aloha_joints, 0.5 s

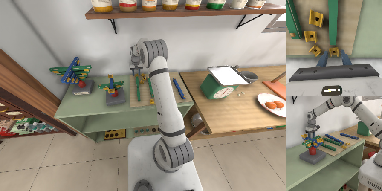R joints -11 45 75 -1 55 6, 717 128 37, 9 1 -100, -10 100 0, 42. Torso joints 385. Base. Camera -1 142 610, 62 -7 -78, -11 -99 0
[-0.195, 0.784, 1.311, -0.010, 0.952, 0.105, 0.38, 0.385, 0.000, 0.000, 0.000]

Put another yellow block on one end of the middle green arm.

[-0.195, 0.796, 1.318, -0.010, 0.933, 0.105, 0.02, 0.385, 0.000, 0.000, 0.000]
